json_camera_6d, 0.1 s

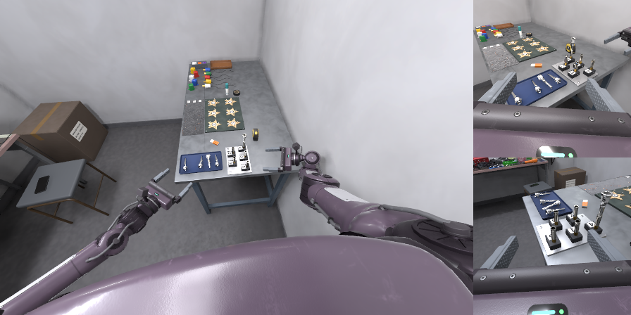R 153 9 805, -93 1 37, 21 -81 55, 110. L -243 88 656, 46 -58 68, 86 46 -20, 110. Camera 1594, 0 -58 -82
{"right": {"position": [0.153, 0.009, 0.805], "rotation": [-0.311, -0.583, -0.751, 0.208, -0.812, 0.545], "gripper": 0.110}, "left": {"position": [-0.243, 0.088, 0.656], "rotation": [0.198, -0.675, -0.711, 0.865, 0.462, -0.197], "gripper": 0.110}}

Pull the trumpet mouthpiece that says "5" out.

{"right": {"position": [0.137, -0.014, 0.814], "rotation": [-0.406, -0.630, -0.663, 0.286, -0.776, 0.562], "gripper": 0.110}, "left": {"position": [-0.203, 0.066, 0.677], "rotation": [0.183, -0.680, -0.710, 0.852, 0.470, -0.231], "gripper": 0.110}}
